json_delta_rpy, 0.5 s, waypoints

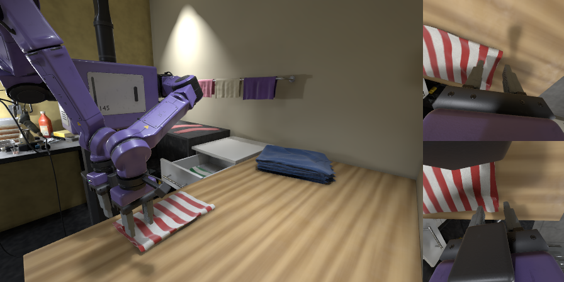R 358 -131 892, 11 6 -99, 14 -99 -5, 44. L 475 -119 893, -6 5 -100, 13 -99 -6, 44. Base. Camera 900 -298 1230, -67 70 -26, 72 69 1

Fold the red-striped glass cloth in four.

{"right": {"position": {"x": 0.0, "y": 1.0, "z": -54.2}, "rotation": {"roll": 0.8, "pitch": -0.2, "yaw": -3.8}}, "left": {"position": {"x": 2.0, "y": -4.4, "z": -56.5}, "rotation": {"roll": 0.0, "pitch": 0.1, "yaw": -3.5}}, "base": {"forward": -0.1, "left": 0.0, "turn_left": 0.0}}
